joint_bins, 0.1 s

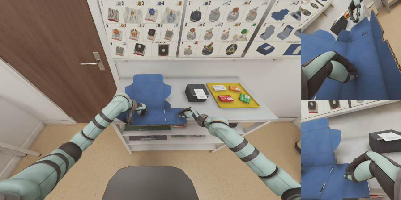R joints 5 47 -21 120 51 -41 83, 436 -176 41, 18 80 -58, 97 -24 -4, 2, tips 12 32 105, 18 47 106, 3 47 105. L joints 33 23 -31 104 68 -90 20, 453 50 15, 0 0 -100, -58 82 0, 1, tips 12 -32 104, 18 -45 105, 3 -46 105. Torso joints 284. Base. Head 0 45. Camera 113 -1 549, 65 0 -76, 0 -100 0

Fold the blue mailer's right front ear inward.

111 120 133 134 115 137 126 8 128 128 128 128 128 128 128 128 128 128 128 128 128 128 128 128 17 128 128 128 128 128 128 128 128 128 128 128 128 128 128 128
